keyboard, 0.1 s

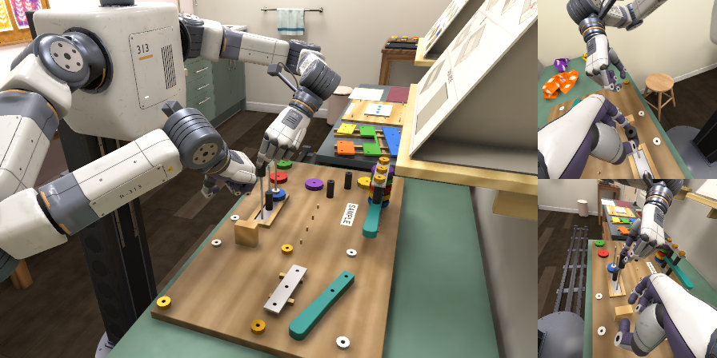R -95 391 694, -26 91 33, 78 0 63, 14, tips 17 26 106, 17 68 107, 6 44 74, -10 40 66, -22 39 60. L -17 381 818, -41 90 16, 36 0 93, 6, tips 15 -31 124, 16 -60 125, 7 -45 63, -10 -42 56, -22 -42 51. Base. Camera 567, 0 46 89, 100 1 0

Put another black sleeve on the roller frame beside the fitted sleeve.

L> f12 x6
